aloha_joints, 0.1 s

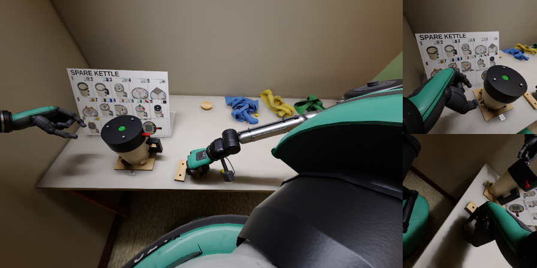R joints 51 78 -91 129 54 -27 -1, 294 -168 19, 0 0 -100, 49 87 0, 16, tips 15 26 125, 16 70 125, 6 43 75, -9 40 66, -21 39 60. L joints 75 43 -77 65 127 -59 -18, 573 140 191, -37 -53 -77, -82 57 -1, 20, tips 15 -22 125, 15 -71 125, 6 -43 74, -10 -40 66, -21 -39 60. Torso joints 315. Base. Head -32 48. Camera 92 -42 566, 52 -35 -78, -53 -85 3
[1.303, 0.752, -1.341, 1.127, 2.215, -1.030, -0.307, 0.21, 0.015, -0.022, 0.125, 0.015, -0.071, 0.125, 0.006, -0.043, 0.074, -0.010, -0.040, 0.066, -0.021, -0.039, 0.060, 0.883, 1.363, -1.596, 2.251, 0.942, -0.471, -0.023, 0.17, 0.015, 0.026, 0.125, 0.016, 0.070, 0.125, 0.006, 0.043, 0.075, -0.009, 0.040, 0.066, -0.021, 0.039, 0.060, 0.315, 0.000, 0.000, 0.000, -0.558, 0.838]

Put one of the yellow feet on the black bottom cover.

[1.303, 0.752, -1.341, 1.126, 2.216, -1.031, -0.308, 0.21, 0.015, -0.023, 0.125, 0.015, -0.071, 0.125, 0.006, -0.044, 0.074, -0.010, -0.040, 0.065, -0.022, -0.039, 0.060, 0.873, 1.358, -1.598, 2.243, 0.925, -0.463, -0.015, 0.10, 0.015, 0.031, 0.125, 0.016, 0.065, 0.125, 0.006, 0.043, 0.075, -0.009, 0.040, 0.066, -0.021, 0.039, 0.060, 0.315, 0.000, 0.000, 0.000, -0.558, 0.838]
